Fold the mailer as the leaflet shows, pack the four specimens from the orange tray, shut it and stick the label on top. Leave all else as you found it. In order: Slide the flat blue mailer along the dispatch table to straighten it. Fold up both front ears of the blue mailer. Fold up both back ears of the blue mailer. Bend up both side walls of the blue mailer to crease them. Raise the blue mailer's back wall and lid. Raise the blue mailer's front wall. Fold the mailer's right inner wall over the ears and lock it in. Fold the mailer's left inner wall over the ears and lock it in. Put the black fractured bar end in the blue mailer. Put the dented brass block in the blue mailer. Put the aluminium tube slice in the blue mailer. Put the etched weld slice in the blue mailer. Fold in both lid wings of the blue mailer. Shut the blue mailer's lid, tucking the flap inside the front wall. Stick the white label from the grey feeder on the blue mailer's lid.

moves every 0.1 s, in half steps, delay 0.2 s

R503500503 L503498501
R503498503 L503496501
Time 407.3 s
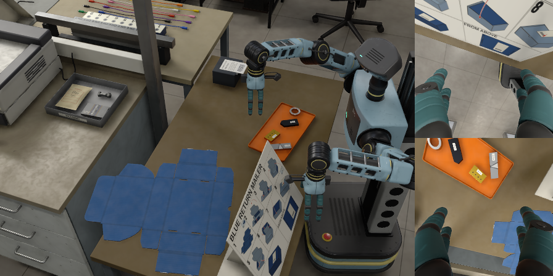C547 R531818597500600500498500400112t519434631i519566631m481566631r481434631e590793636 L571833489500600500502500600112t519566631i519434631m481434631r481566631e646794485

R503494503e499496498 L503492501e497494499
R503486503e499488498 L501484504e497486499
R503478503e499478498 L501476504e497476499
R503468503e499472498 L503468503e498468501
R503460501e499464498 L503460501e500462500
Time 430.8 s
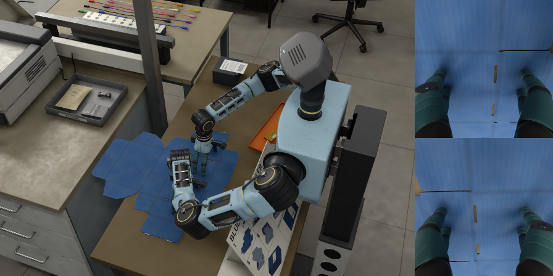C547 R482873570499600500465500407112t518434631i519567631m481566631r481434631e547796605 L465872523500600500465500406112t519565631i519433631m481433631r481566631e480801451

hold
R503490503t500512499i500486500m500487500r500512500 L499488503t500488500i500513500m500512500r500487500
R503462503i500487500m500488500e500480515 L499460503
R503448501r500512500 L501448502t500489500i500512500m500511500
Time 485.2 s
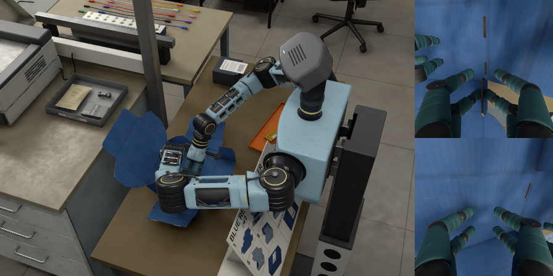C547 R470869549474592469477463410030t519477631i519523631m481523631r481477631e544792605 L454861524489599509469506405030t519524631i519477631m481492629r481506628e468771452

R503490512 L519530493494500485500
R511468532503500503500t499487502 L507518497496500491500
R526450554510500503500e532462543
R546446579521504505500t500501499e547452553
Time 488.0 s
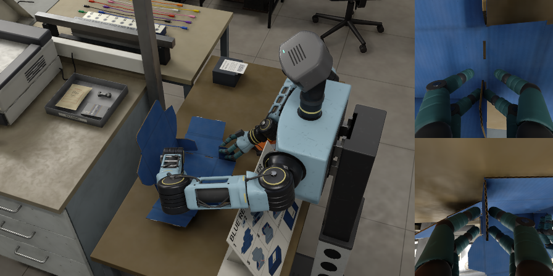C547 R504863572422562511481493402008t519489631i519513631m481514631r481486631e584788619 L458866523498600507469506405030t519524631i519477631m481492630r481506628e468774453

Rt500504500i500494500m500495500r500505500
Rt500504500i500495500m500495500r500505500
Rt500499500i500499499m500495500r500505500
R496496501499500492500t500501500i500497499m500497500r500501500
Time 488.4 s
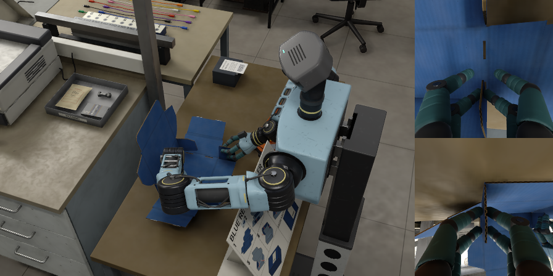C547 R504863572422562511481493402000t519492631i519509632m481509631r481491631e584788618 L458866523498600507469506405030t519524631i519477631m481492630r481506628e468774453

R491494504495500483500t500506497i500489495m500493496r500508496
R484490504493500471500t500512494i500481491m500486492r500515492
R481490505491500465500t500515492i500477487m500481488r500521488
R476488505489500457500m500481490
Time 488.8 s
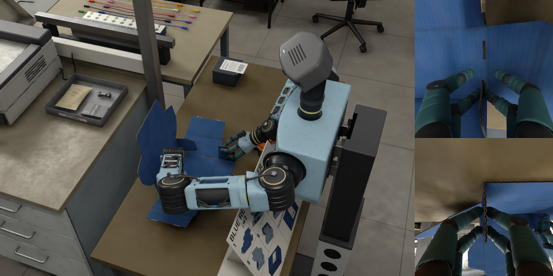C547 R503863573426566510481493402000t519493631i519508632m481507631r481492631e583787619 L458866523498600507469506405030t519524631i519477631m481492630r481506628e468774453

R474486504487500451500m500482490r500518490e450472509
R471488503485500446500i500478488e438472507
R469490504484500444500e430474502
R466494507484500442500e423480496
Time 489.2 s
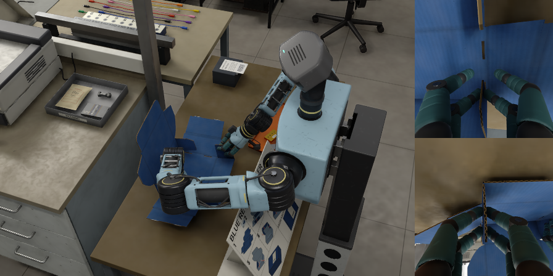C547 R500862574444583506478492403000t519493631i519507631m481507630r481493630e577782621 L458866523498600506469506405030t519524631i519477631m481492630r481506628e468774453

R466498507484500442500e418486489
R465500505484500442500
R464504506484500442500
R464508506483500440500
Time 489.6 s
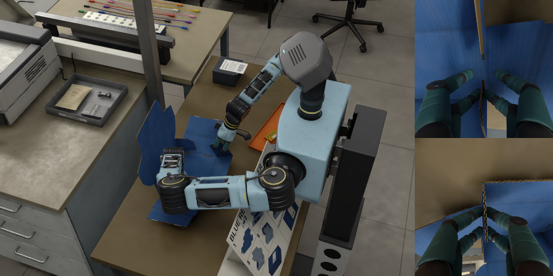C547 R494861576477597496475490404000t519493631i519507631m481507630r481494630e564779620 L458866523498600507469506405030t519524631i519477631m481492630r481506628e468774453

R466512507482500438500
R470516505484500444500
R474520504488500453500
R477524502491500467500
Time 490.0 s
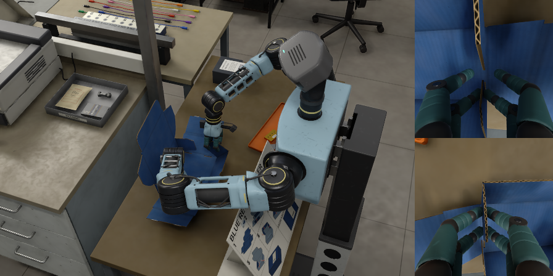C547 R490861577507599487472490404000t519494630i519507631m481507630r481494630e549781614 L458866523498600506469506405030t519524631i519477631m481492630r481506628e468774453

R481530501494502479500
R486538501497502488500
R488544503
R494542502
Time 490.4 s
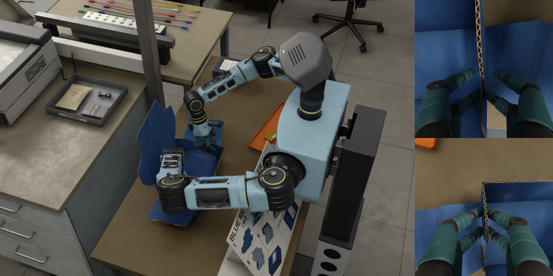C547 R486863577525595481471489405000t519493630i519506631m481507630r481494630e540784607 L458866523498600507469506405030t519524631i519477631m481492630r481506628e468774453

hold
L500502500
R506524498
hold
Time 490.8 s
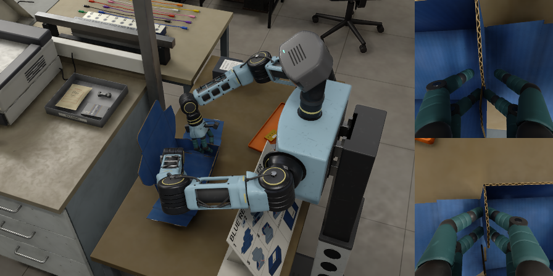C547 R484866578528594480470489405000t519494629i519507631m481508630r481494630e538785604 L458866523498600507469506405030t519524631i519477631m481492630r481506628e468774453

hold
Lt500487500i500508500
Lt500486500i500514496
Lt500486499i500514496
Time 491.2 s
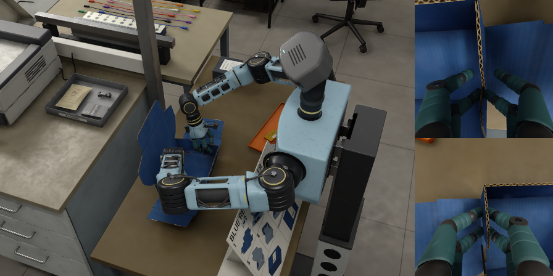C547 R484866578528594480471489405000t519494629i519507631m481508630r481494630e538785604 L458866523498600507469506405030t519523631i519477631m481492630r481506628e468774453

Lt500490498i500514495
Lt500494499i500511496
Li500510496
Lt500495499i500511496
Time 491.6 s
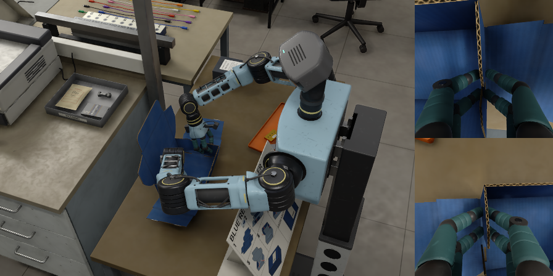C547 R484866578528594480471489405000t519494629i519507631m481508630r481494630e538785604 L458866523498600507469506405000t519508630i519491628m481492630r481506628e468774453

hold
hold
Lt500496498
Lt500493496
Lt500491495
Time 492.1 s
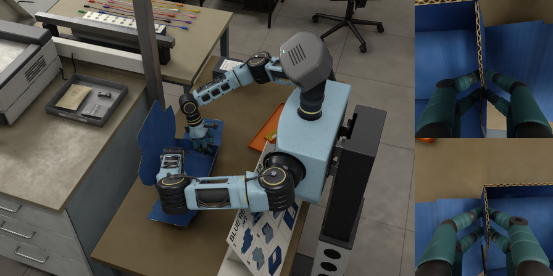C547 R484866578528594480471489405000t519494629i519507631m481508630r481494630e538785604 L458866523498600506469506405000t519508631i519493628m481492630r481506628e468774453

Lt500488494
Lt500487493
Rt500506498i500489495m500490496r500509496 L500504500t500485493
R507520497t500501500i500501500m500501500r500499500 L500508500
R507518497t500498500i500502500m500502500r500498500 L500510500
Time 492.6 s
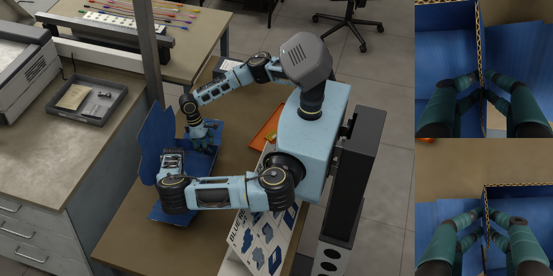C547 R484866578528594480471489405000t519494629i519507631m481508631r481494630e538785604 L458866523498600506469506405000t519506630i519492628m481492630r481506628e468774453

Rt500496500i500504500m500504500r500495500 L500512500
R504506499t500489501i500513500m500510500r500488501 L499516498
R502500499t500475501i500525499m500524499r500476501 L499518498
R493482503503500507500i500521500m500520500 L499518498
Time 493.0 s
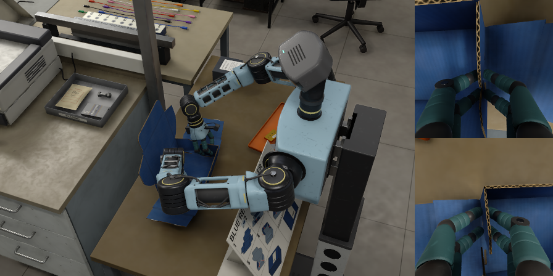C547 R485868578527594481470489405006t519489629i519511631m481513631r481490630e538786604 L458867523498600507469506405000t518504629i519491629m481492630r481506628e468775453

R480458508504500522500t499486501m500514500
R467434513505498535500m500505500e529460540
R458420514507498545500r500497500
R463422521503498542500 L500512496
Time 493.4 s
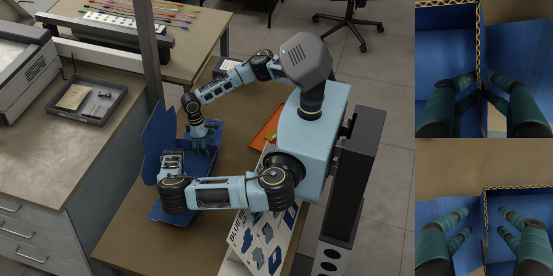C547 R482862579517597483471489405047t519468631i519531631m481532631r481469631e541783608 L458867524498600507469506405000t518504629i519490629m481491630r481505627e469775454

R476438533500498532500
R498456565489500521500
R517474609477500513500
R530486636468500511500 L501512497
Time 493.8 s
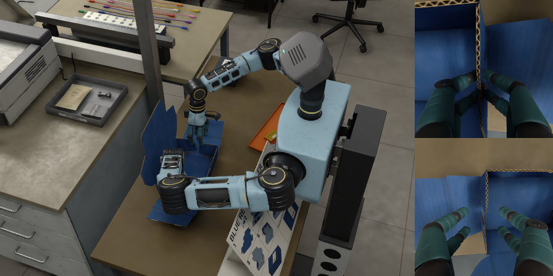C547 R477851585497599484475483405048t518468631i519532631m481532631r481468631e549777615 L458867523498600507469506405000t518504629i519490629m481491630r481505627e469775453

R534496641465500509500
R533506627463500510500
R528516614461500509500
R524524600459500510500
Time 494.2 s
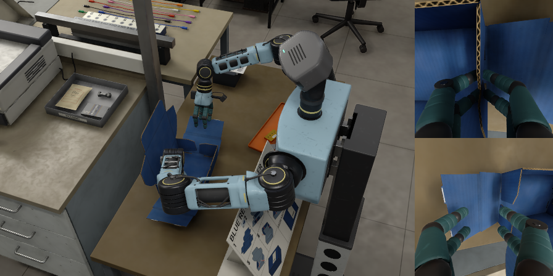C547 R482850610490592462477461411048t518468631i519532631m481532631r481468631e560778619 L458868524498600507469506405000t518504629i519490629m481491630r481505627e469775453

R522532588459500512500
R519532570465500509500
R512524542477500507500
hold
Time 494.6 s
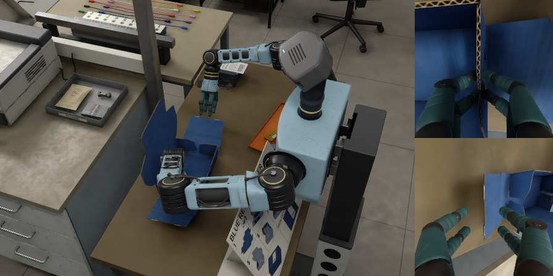C547 R486855624485580441480440423048t518468631i519532631m481532631r481468631e555784615 L458868524498600507469506405000t518504629i519490629m481491630r481505627e469775453

hold
hold
R501498497
hold
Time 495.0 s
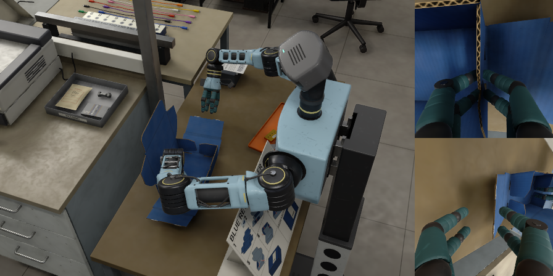C547 R486856625485578439481437424048t518468631i519532631m481532631r481468631e550785612 L458868524498600507469506405000t518504629i519490629m481491630r481505627e469775453

R504508499498510501500 L500512496
R508524499496522501500 L500514496
R511536500494532502500e544510515
R514542503494538502500e552514516 L500516496
R514544503495540504500e553514516 L500516496
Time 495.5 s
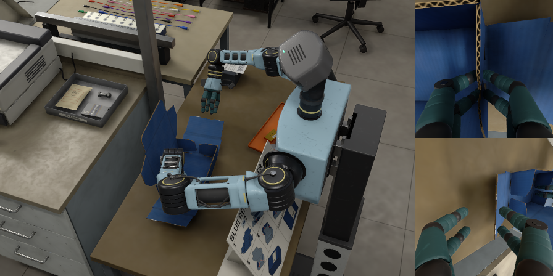C547 R487858625480577440476436427048t518468631i519532631m481532631r481468631e554787614 L458868524498600507469506405000t518504629i519490629m481491630r481505627e469775453

R513544501495538504500 L500518496
R506524487
R495496465496506501500
R485470450494492502500
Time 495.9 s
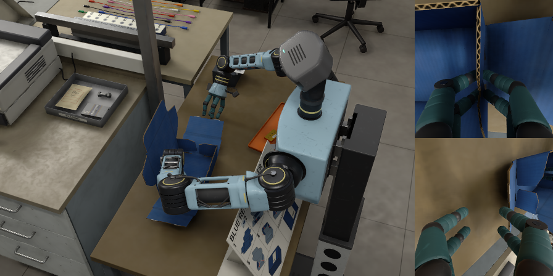C547 R489866626465575444461433436048t518468631i519532631m481532631r481468631e563789616 L458868524498600507469506405000t518503629i519490629m481491630r481505627e469776454

R481458441491484504500
R480456439491482506500
R480458437493480505500
R478464433494480502500
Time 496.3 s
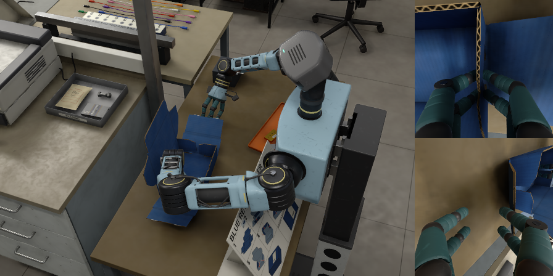C547 R486860617467572439466430437048t518468631i519532631m481532631r481468631e564787617 L458869524498600507469506405000t518503629i519490629m481491630r481505627e469776454

R477468432496478501500
R477468430500478500500
R477466432502478499500
R479468431506480498500e478486498
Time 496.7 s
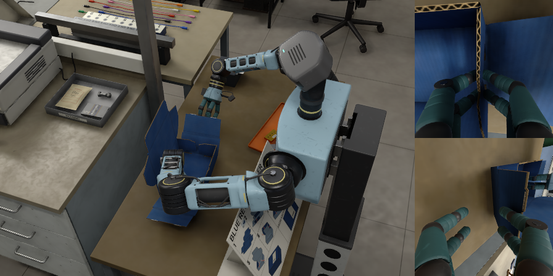C547 R483855608473570434474428435048t518468631i519532631m481532631r481468631e563786617 L458869524498600507469506405000t518503629i519490629m481491630r481505627e469776454

R480472428507484497500e480484499
R480478426511490496500
R481482424514494497500
R481492424517498495500i500502500
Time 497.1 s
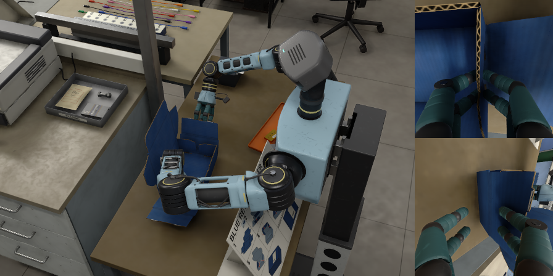C547 R479850596481572434480431430047t518468631i519531631m481532631r481468631e560784617 L458869524498600507469506405000t518503629i519490629m481491630r481505627e469776454

R481504424522500496500
R484520431528500493500
R485530439531500492500
R490532452539500489500i500503500m500502500
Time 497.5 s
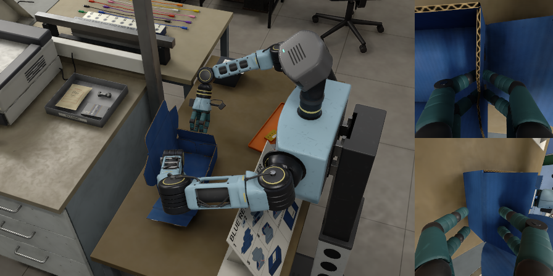C547 R476850583485581444479441422046t518468631i519530631m481531631r481468631e557783617 L458869524498600507469506405000t518503629i519490629m481491630r481505627e469776454

R493528466545500489500i500504500e451482485
R496532480539500491500
R498544490528500493500i500501500m500502501
R499542496i500499500m500502501
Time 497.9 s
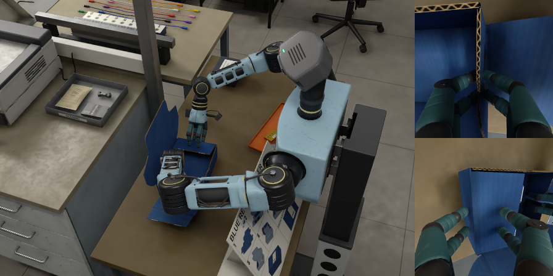C547 R474855577490591461476459412049t518468631i519533631m481531631r481468631e550781614 L458869524498600507469506405000t518503629i519490629m481491630r481505627e469776454

hold
hold
Ri500499501
Ri500499501
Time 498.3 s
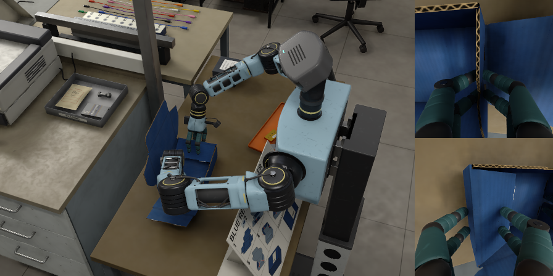C547 R474861577491594468476467409049t518468631i519533631m481533631r481468631e548782613 L458869524498600507469506405000t518503629i519490629m481491630r481505627e469776454

hold
Ri500499500
Rt500504500r500503500 L502510495
R501514502496500501500t500505500r500505500
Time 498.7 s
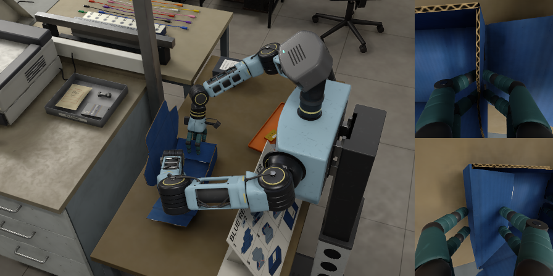C547 R474861577491594468476467409048t518468631i519532631m481533631r481468631e548782613 L458869524498600507469506405000t518503629i519489629m481491630r481505627e469776454

R501528504493500503500t500505500
R502532506496500501500t500500499r500505500
R501524504506500498500t500506498i500490498m500490498r500508498
R501516502516500496500m500489498r500506499
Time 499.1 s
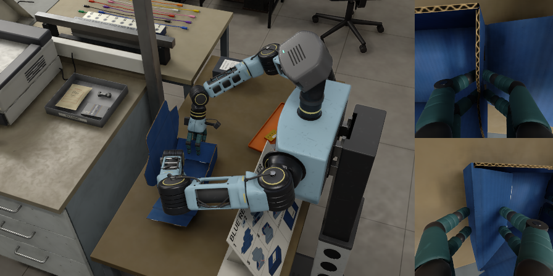C547 R474863577491594466476465410044t518472631i519532631m481534631r481472631e548784612 L458869524498600507469506405000t518503629i519489629m481491630r481505627e469776454

R503508501524500495500i500491499m500491498r500505499
R502504499531500492500r500504499
R503502501535500491500t500502500i500495499m500496499r500505499
R503502501535500491500t500506499i500491498m500491498r500509498
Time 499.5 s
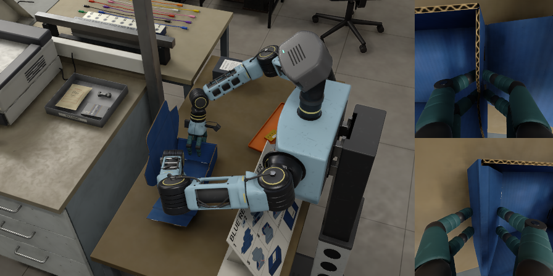C547 R474866578493596474475473407034t518476630i519526630m481527630r481477630e546783611 L458869524498600507469506405000t518503629i519489629m481491630r481505627e469776454

R501500502531500492500t500507499i500490498m500490498r500509498
R501500504t500507499i500488498m500489498r500510498
R502500506510500498500t500507499i500488498m500489498r500511497
R502500506500500500500t500508498i500488497m500489497r500512496
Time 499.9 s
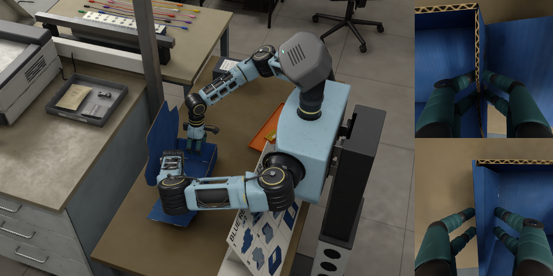C547 R474866579498600493474493404023t518481629i519521629m481521629r481482629e541782608 L458869524498600507469506405000t518503629i519489629m481491630r481505627e469776454

R502500506496500501500t500508498i500488496m500488497r500512496
R503502507489500504500i500486495m500487496r500513495
R503504507483500505500t500507497i500484494m500485495r500513495
R503502507484500504500t500508497i500483493m500484494r500514494
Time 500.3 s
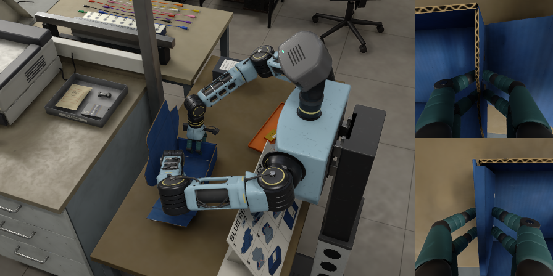C547 R474866580498600494474493404017t518485629i519519629m481519629r481485629e542782609 L458869523498600507469506405000t518503629i519489629m481491630r481505627e469776454

Rt500508497i500481493m500482493r500515494
R501502504496500501500t500508497i500480492m500481492
Rt500509497i500479491m500480491r500516493
Ri500478491m500479491r500516493
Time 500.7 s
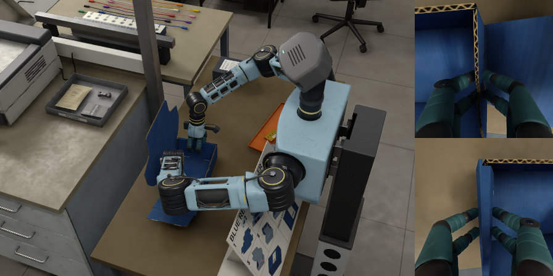C547 R475867580496599486474486404015t518487628i519518629m481518629r481487628e544783610 L458869523498600507469506405000t518503629i519489629m481491630r481505627e469776454

Rt500510496i500478490m500479491r500517492
Rt500510496i500478490m500479491r500518491
Rt500510496i500480490r500519491
R502500499t500510495r500518490
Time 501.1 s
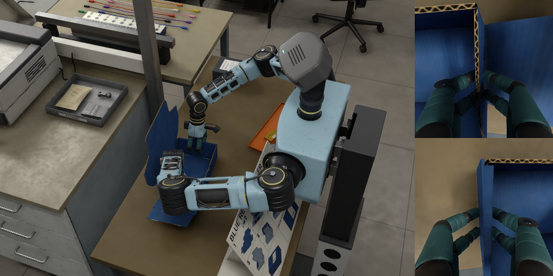C547 R475867581496599486474485404006t518489628i519512628m481512628r481490628e544783610 L458869524498600507469506405000t518503629i519489629m481491630r481505627e469776454

Ri500483491m500484492r500519490
Rt500510495i500482490m500482491r500519489
Rt500511495i500480489m500481490r500520489
Ri500479488m500480489r500521488
Rt500512494i500478487m500479488r500522487
Ri500477486m500478487r500523486
Rt500513493m500477486r500524485
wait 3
R501498497
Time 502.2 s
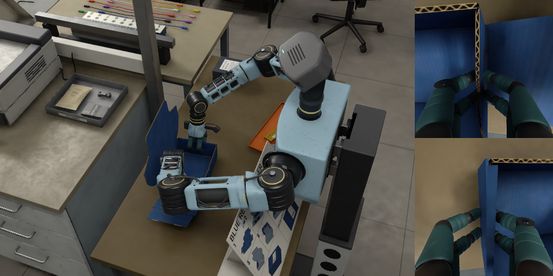C547 R475867581496599486474485405003t518491627i519510627m481511627r481491627e544783610 L458869524498600507469506405000t518503629i519489629m481491630r481505627e469776454

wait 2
R500500496506500498500t500507497i500487494m500488494r500513494
R500500494514500497500t500501500i500501500m500501500r500501500
R500502494517500495500t500498500i500502500m500502500r500498500
R502502493521500494500t500496500i500504500m500504500r500496500e472492483
R499504492521500494500t500490501i500509501m500509501r500490501
R500498494521500494500t500487503i500513503m500512503r500486503
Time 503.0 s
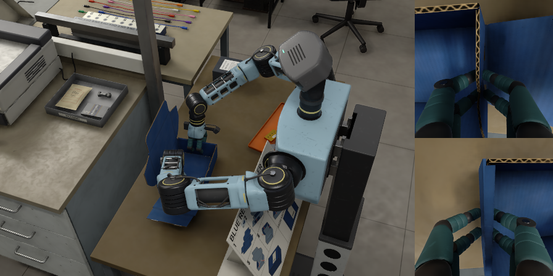C547 R475867580498600494474494404008t518488627i519513628m481513628r481488628e541782609 L458869524498600507469506405000t518503629i519489629m481491630r481505627e469776454

R500472494522500496500t500489503i500510503r500487503
R500442494524500495500i500507502r500492502
R498428490529500493500t500497501
R497430486535500491500
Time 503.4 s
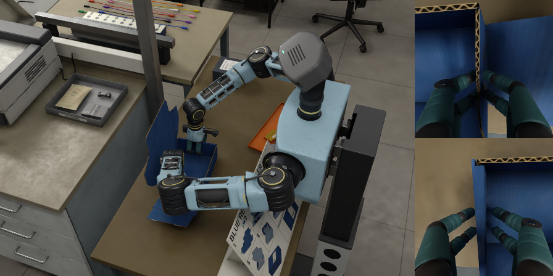C547 R475865580501600505474505404031t518476630i519523630m481523630r481476630e538779607 L458869524498600507469506405000t518503629i519489629m481491630r481505627e469776454

R492452475541500488500m500501500
R491474467545500489500
R492492462541500488500
R492502464533500491500
